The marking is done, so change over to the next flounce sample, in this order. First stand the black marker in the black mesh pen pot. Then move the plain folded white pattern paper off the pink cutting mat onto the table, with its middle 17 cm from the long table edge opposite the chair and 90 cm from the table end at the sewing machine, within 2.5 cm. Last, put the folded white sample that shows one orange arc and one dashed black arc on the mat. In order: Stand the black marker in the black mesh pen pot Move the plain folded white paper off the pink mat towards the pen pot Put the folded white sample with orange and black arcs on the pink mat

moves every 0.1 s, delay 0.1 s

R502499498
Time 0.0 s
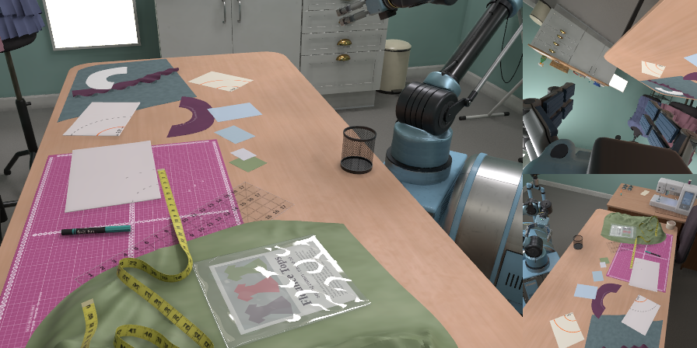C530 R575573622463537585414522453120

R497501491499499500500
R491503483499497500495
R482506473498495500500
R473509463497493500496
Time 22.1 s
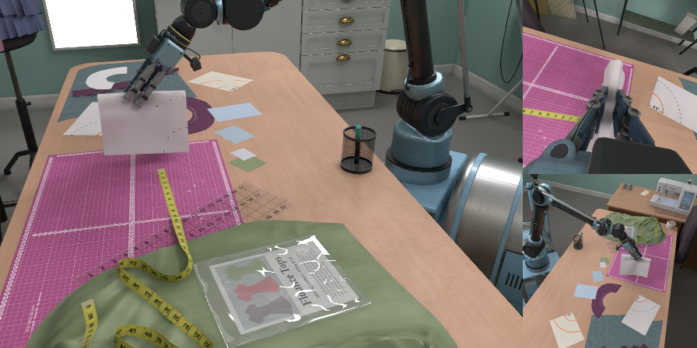C530 R432604538437576483474500596019

R554499517
R554499517
R553498517
R553498518500499498500
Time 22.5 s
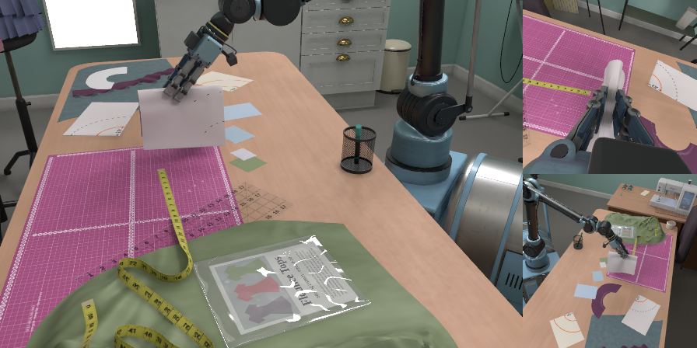C530 R455604545438576483473500596019

R553498518
R554498517
R554499517501499499500
R554499517
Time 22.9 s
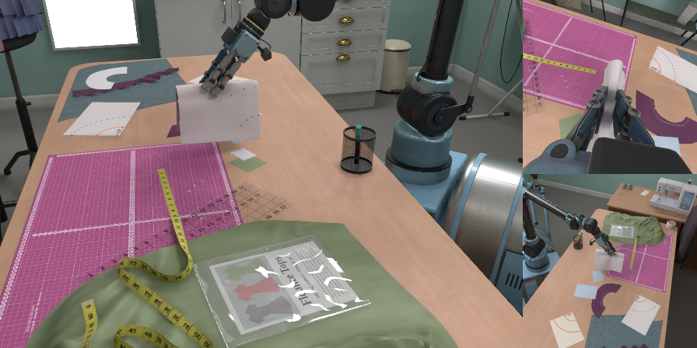C530 R477604553439577482472500596019

R553498517501500498500
R553498517501500498500
R553498518
R554498518500499499500
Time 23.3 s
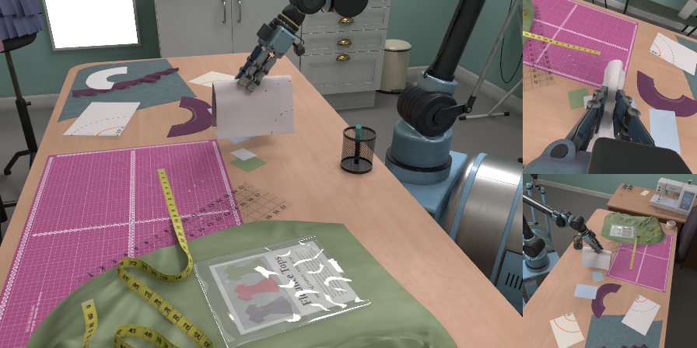C530 R500604560441579482471500596019

R554499517
R552502516501499499500
R544510514
R533520510
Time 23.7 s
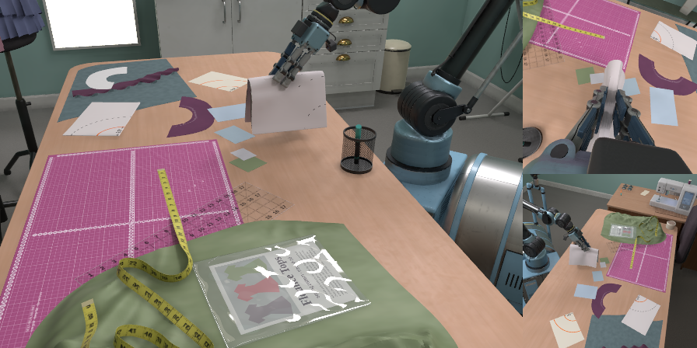C530 R522605568442579482470500595019

R519529505500500499500
R509534501
R503536500
R502536499
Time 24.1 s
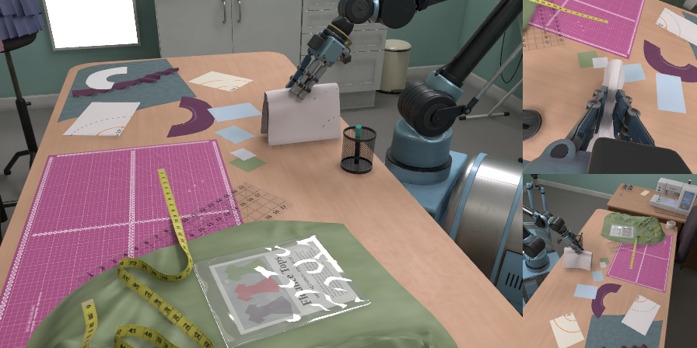C530 R529618570442579481470500595019

R501536499
R501535499
R501530499
R502525499
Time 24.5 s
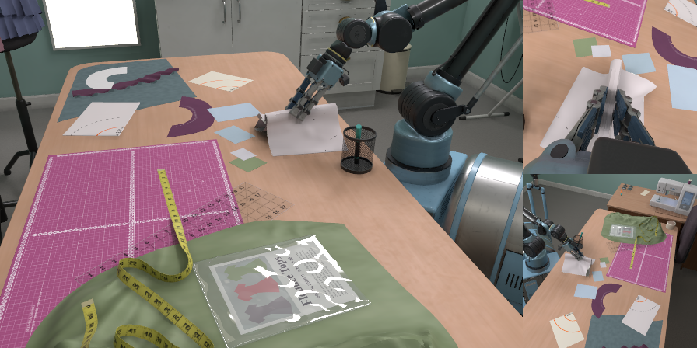C530 R529635570442579481470500595019

R502520499
R501516499501500499540
R501508499501500499540
R501502499500500500540
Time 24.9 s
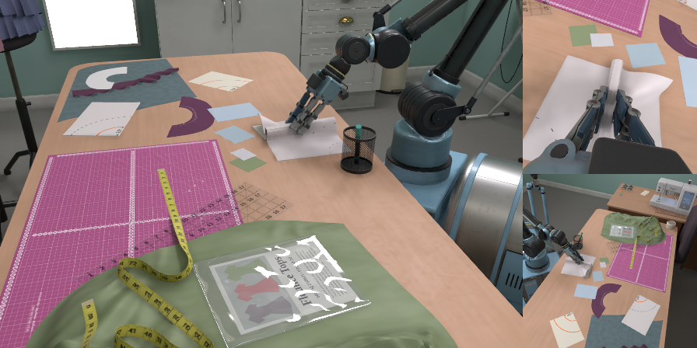C530 R529642570442580482470500595033

R501499499500500500540
hold
hold
hold
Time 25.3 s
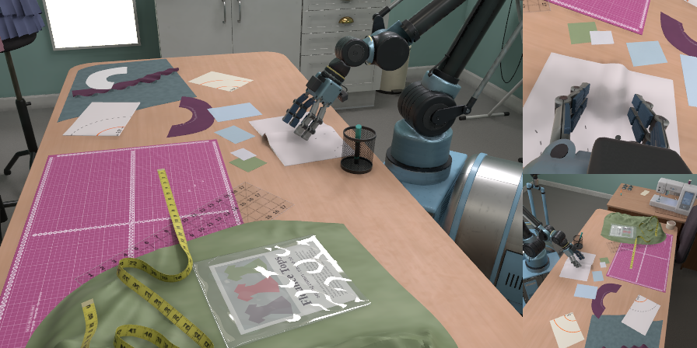C530 R529643570442580482470500595084

hold
hold
R501487499
R500474499
R497460500
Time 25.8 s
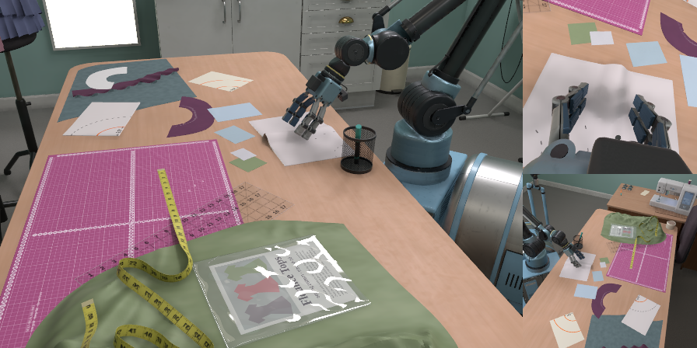C530 R529638570443580482470500595084

R489453501
R472461505500502501500
R456476510500504502500
R446490513499505502500
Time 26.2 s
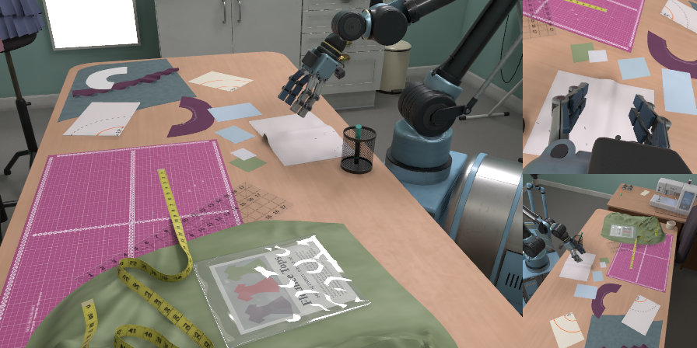C530 R520623572442580483471500596084

R445497514499505501500
R444500513500504501500
R444501513501504501500
R444501514501504502500
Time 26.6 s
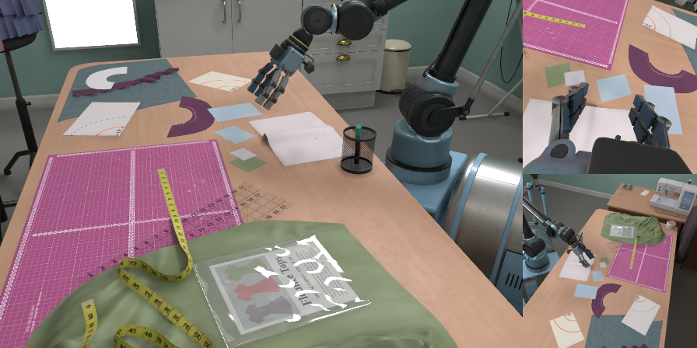C530 R494622579440579486478500598084

R444501514500504502500
R445501514500505501500
R444501514500505501500
R445501513500504502500
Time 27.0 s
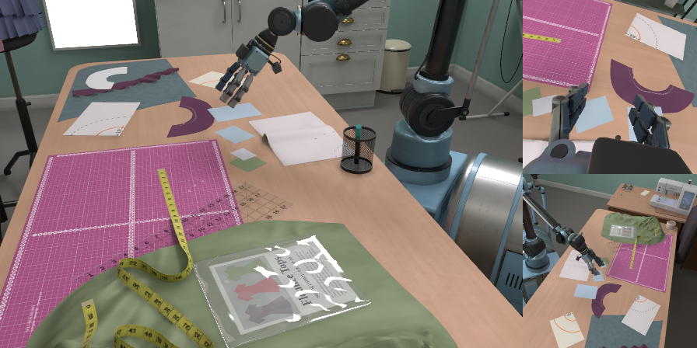C530 R473623585438578489483500599084

R445501513500504502500
R444500513500504501500
R444500514500504501500
R445501514501504502500
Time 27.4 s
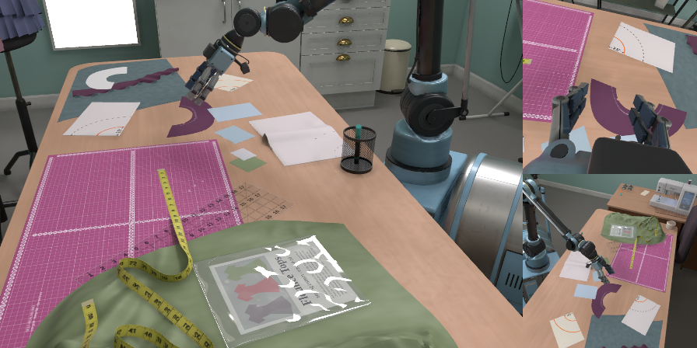C530 R446624593437577493489501599084

R445501513501505502500
R444500513500505502500
R444500513500504501500
R445501514500504501500
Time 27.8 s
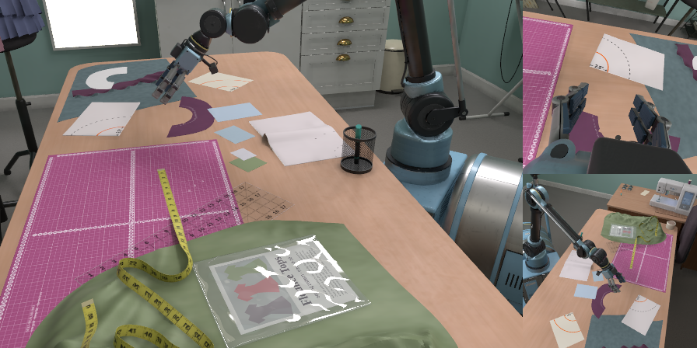C530 R425625598435576497495500600084

R445500514500504502500
R445500514500504502500
R447500512501504502500
R458500509501503502500
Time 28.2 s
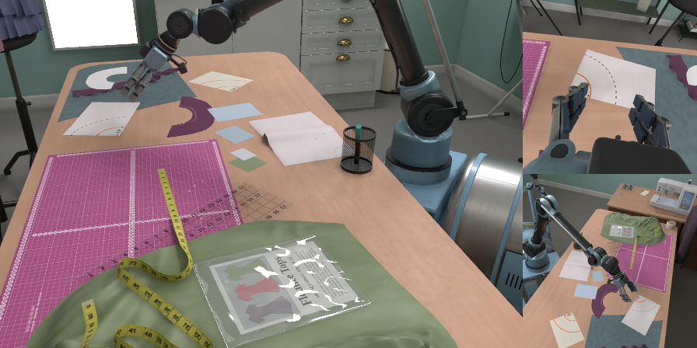C530 R401625605435576500501500600084

R472499506500502502500
R486498503
R494498500500501501500
hold
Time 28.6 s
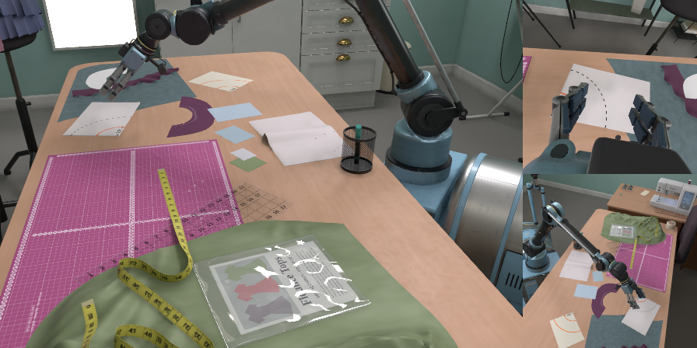C530 R391626608434575502503500600084

hold
hold
R495504500
R489511500
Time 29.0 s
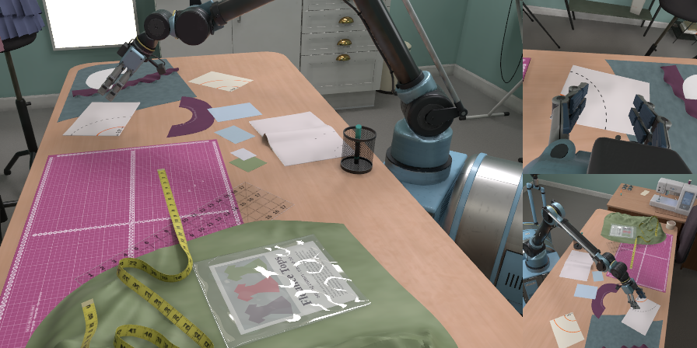C530 R390626608433574502504500600084

R481519501
R478523501
R477526501500501500500
R481523500
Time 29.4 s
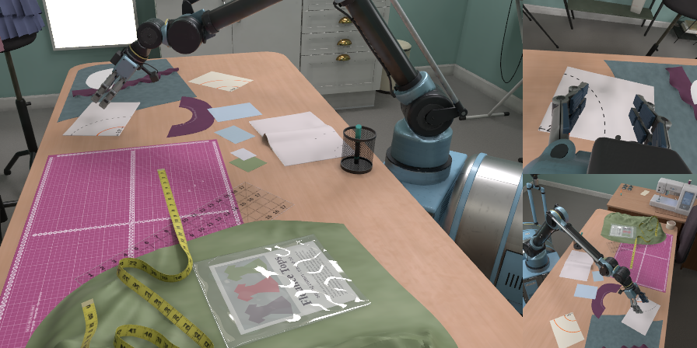C530 R381635608433575502504500600084

R487519500
R494515500
R499512499
R501511500500500500490
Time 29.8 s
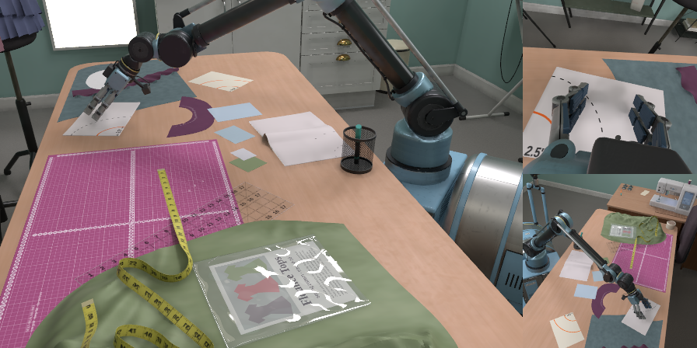C530 R377643609433574503505500600084

R502505503
R502503505500500500490
R501504507499500500490
R502503510499500499490
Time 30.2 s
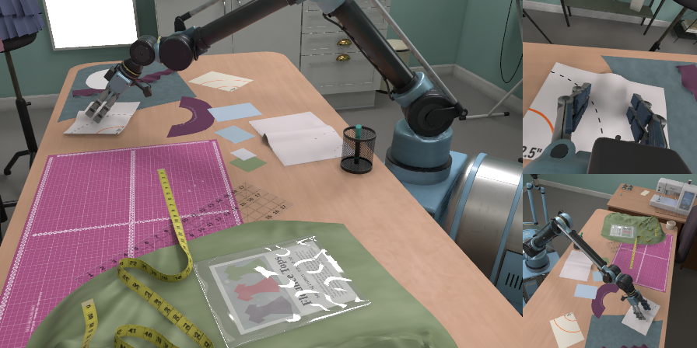C530 R377644610433574504504499600073

R502503511499500499490
R501503511499501500490
R501503511499501500490
R500504510500500499490
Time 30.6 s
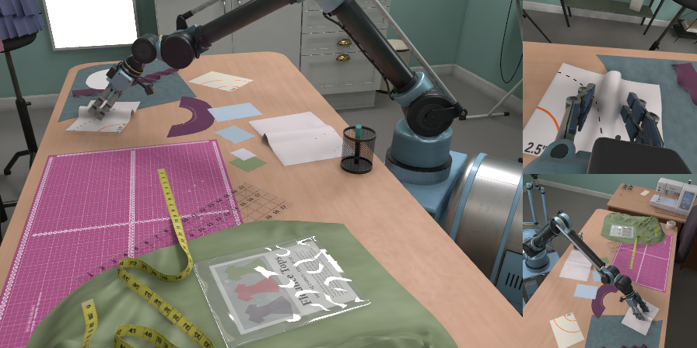C530 R378643614433574503505500600055

R500504508500500499490
R499504505500500499490
R499503503501500500490
R499501501501500500490
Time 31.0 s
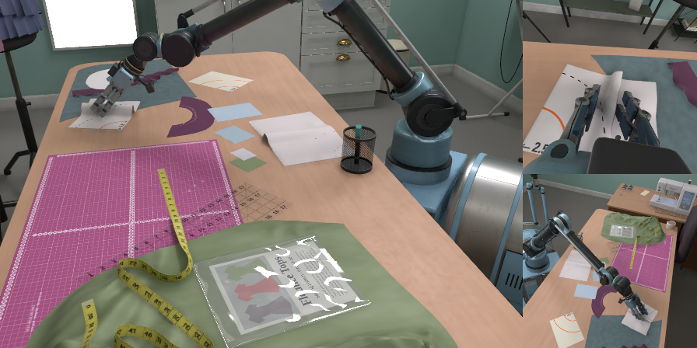C530 R378643617433574503504500600039

R499494500500501500490
R499487500500500500490
R500478500500500500490
R501472499500500500492
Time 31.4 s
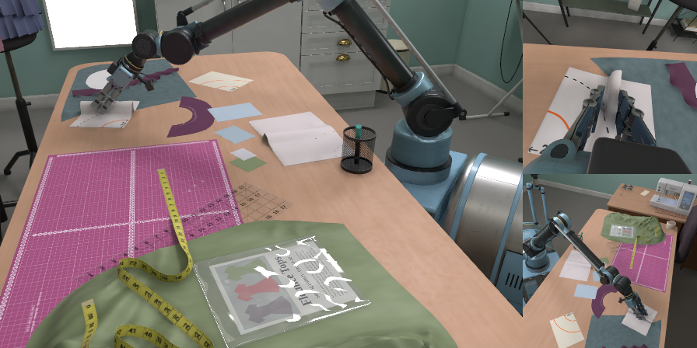C530 R378640617433575503504500600022

R501463499
R500457499
R500454500
R501455499
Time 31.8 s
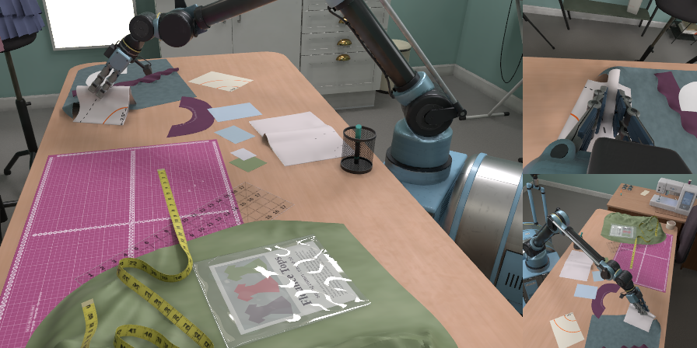C530 R378622617434575503504500600017

R501463499
R501473499
R500485500
hold
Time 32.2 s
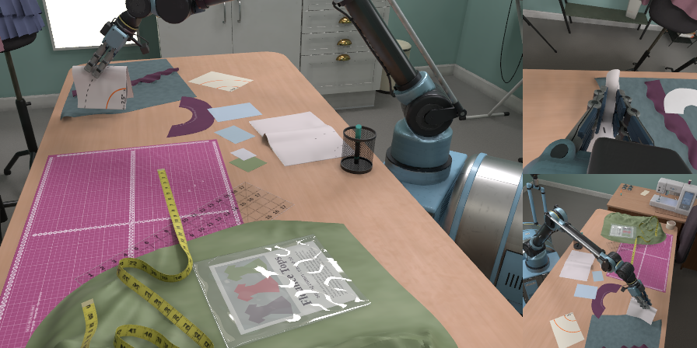C530 R378611617434575503504500600017

hold
hold
hold
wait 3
R504498489
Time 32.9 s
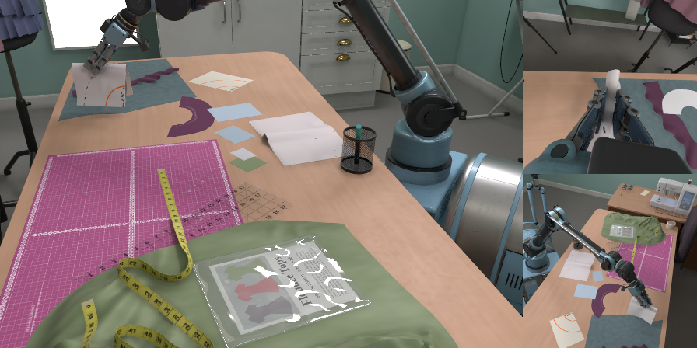C530 R378610617433575503504500600017

R508498476500499500500
R512498461500497500500
R515498452500496500500
R517497446500496500500
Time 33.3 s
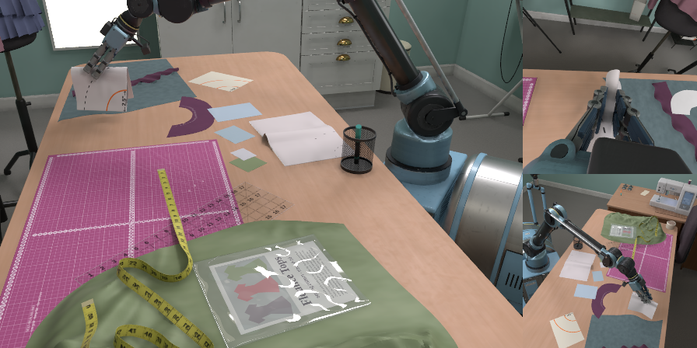C530 R382610602433574501501500600017

R517498445500496500500
R516498445500496499500
R516498445500496499500
R517498445500496500500
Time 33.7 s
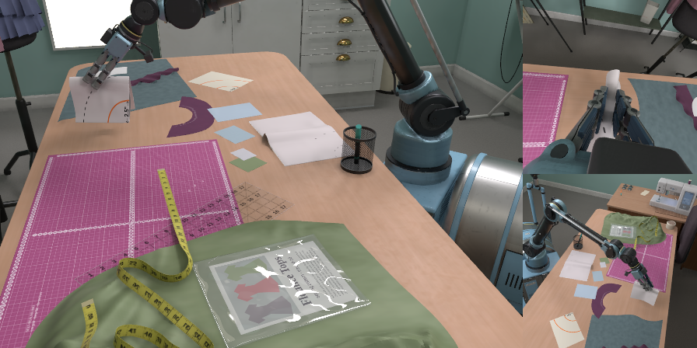C530 R388610579434575497496500600017

R517498444500496500500
R517498445500496500500
R517498445499496499500
R517498445499496499500
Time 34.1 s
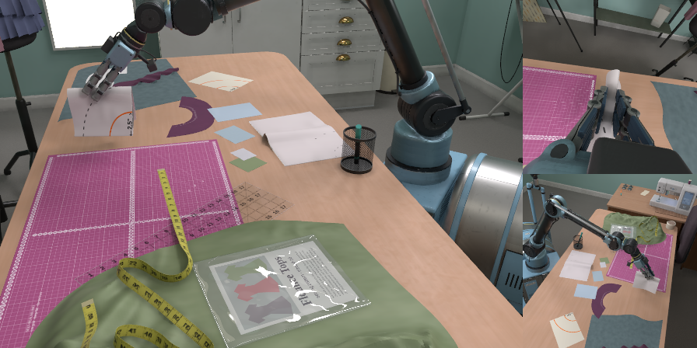C530 R396610553434575493490500599017

R516498445500496500500
R517498445500496500500
R517499445500496500500
R517500445500496500500
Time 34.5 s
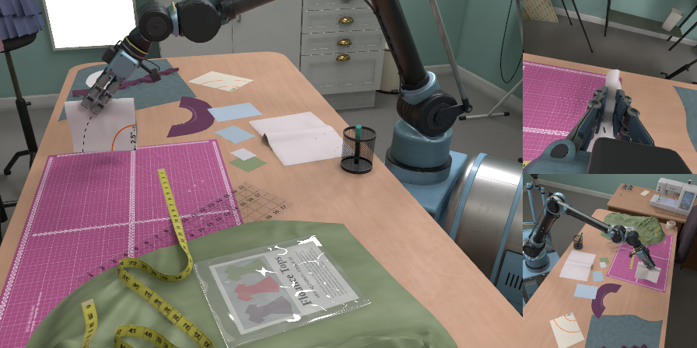C530 R402610529434575490484499599017

R516503447500496499500
R513512458499496499500
R509523471
R505532485
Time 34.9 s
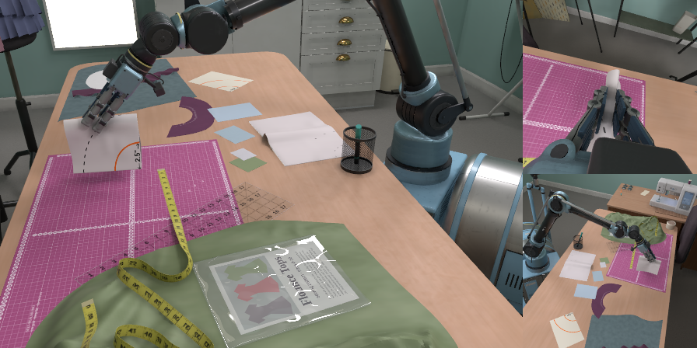C530 R406615514435575487480500598017

R503536493
R501537499
R501536500
R501532501
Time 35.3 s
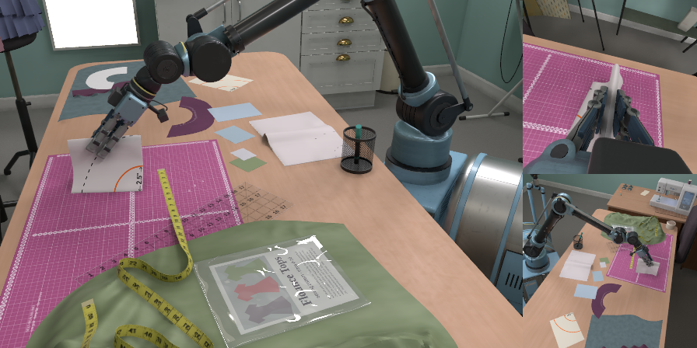C530 R406631513435575487480500598017

R501526500
R501521500
R501516500501500500540
R501509500500500500540
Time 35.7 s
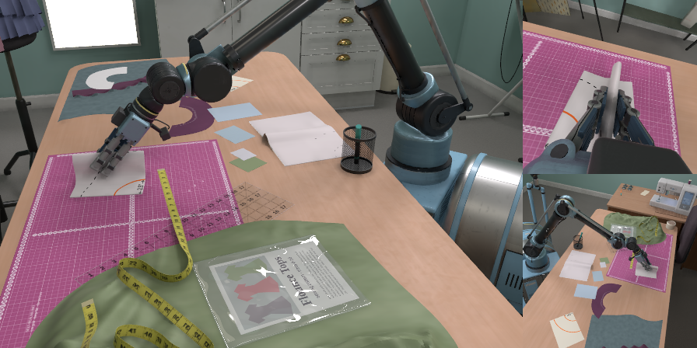C530 R407641513435575487480500598019

R501503499500500500540
R501499499500500499540
R501499499500500499525
R500499499500500500500
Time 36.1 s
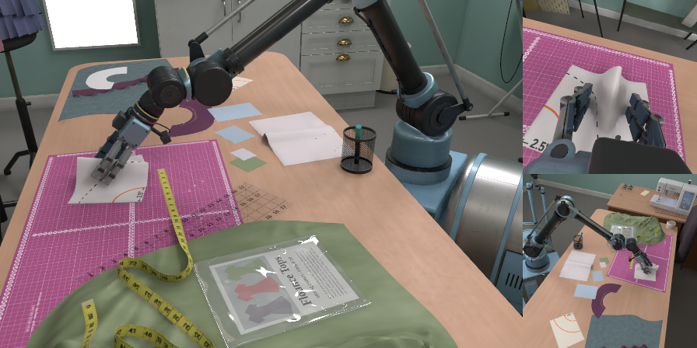C530 R407642513436575487480500598084

hold
hold
hold
hold
R501497500
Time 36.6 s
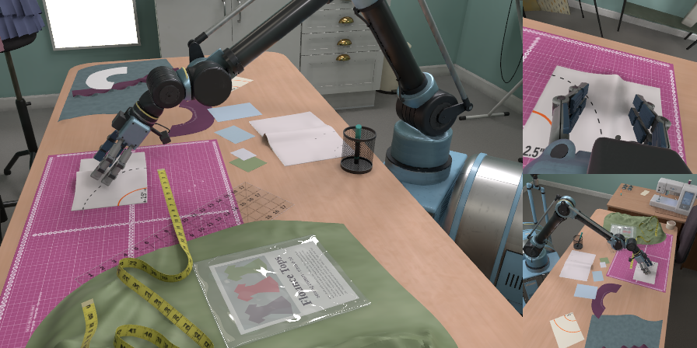C530 R406642513435575487480500598084

R501490500
R501481500
R504468500
R509459501500500500509
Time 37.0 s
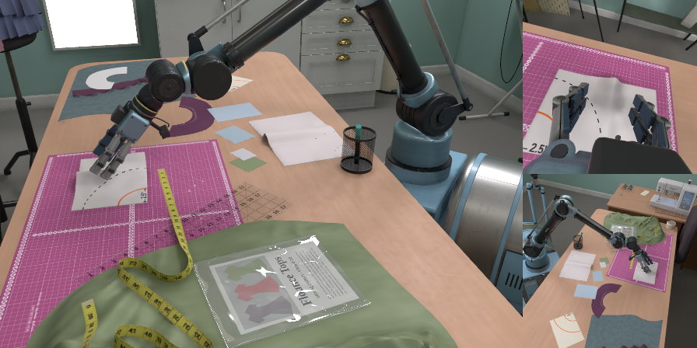C530 R407634513435575487480500598084

R519457503
R527460505500500501517
R535465507
R539471508500500500510
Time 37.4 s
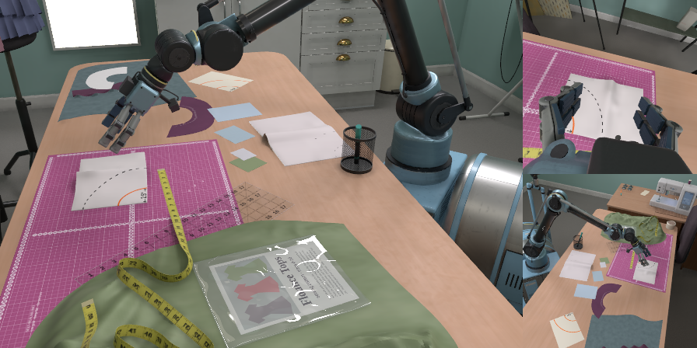C530 R417618515435575487480500598102

R541475508
R539476507500500500506
R531481505
R522487503
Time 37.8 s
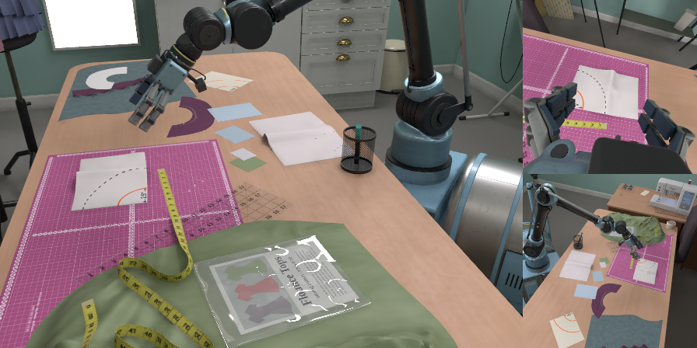C530 R433608518435575486480500598116

R511493502
R504497500
hold
hold
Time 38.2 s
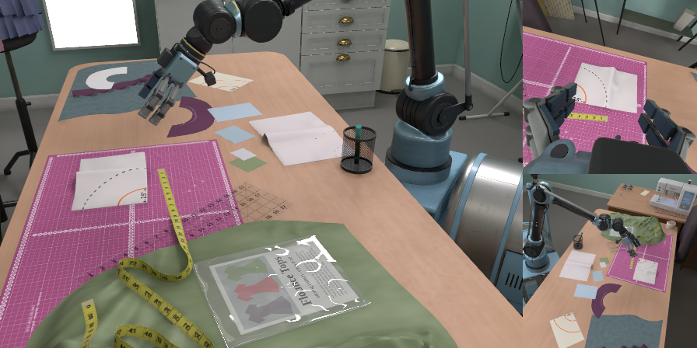C530 R436607519435575487480500598115

R501499500
hold
hold
hold
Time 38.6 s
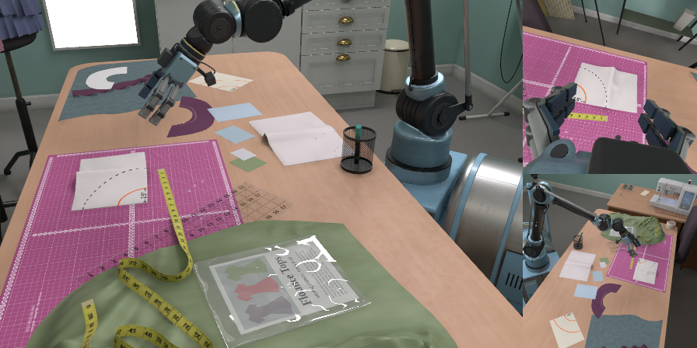C530 R436607519435575487480500598115

hold
hold
hold
hold
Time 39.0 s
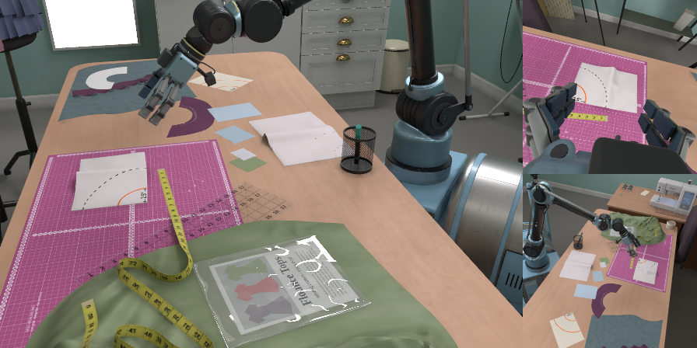C530 R436607519435575487480500598115

done
